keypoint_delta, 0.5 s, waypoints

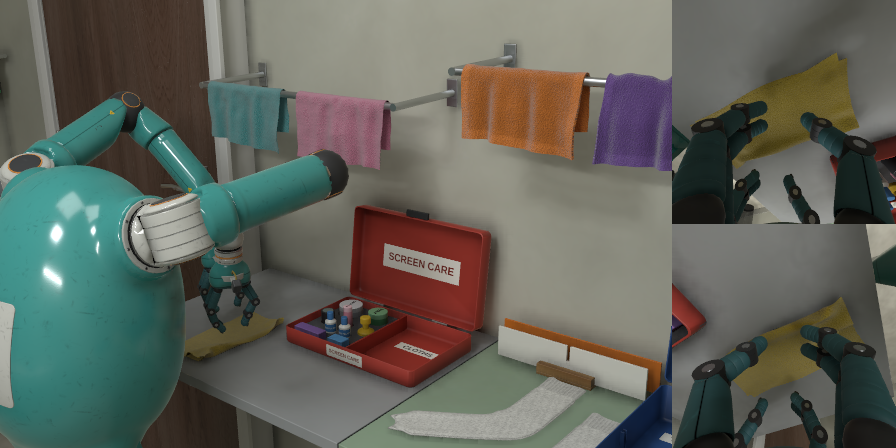R -256 776 1738, -2 100 4, -93 -1 -36, 36, tips 0 -27 146, 12 26 147, -12 26 147. L -285 777 1852, 3 100 -4, 93 -1 36, 36, tips 0 27 146, 12 -26 147, -12 -26 147. Base. Camera 846, -1 31 95, 100 4 0

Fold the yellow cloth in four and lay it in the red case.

R505511537483499523507499473t500499500i500501500m500500500 L477512477493500525516500476t500501500i500499500m500499500
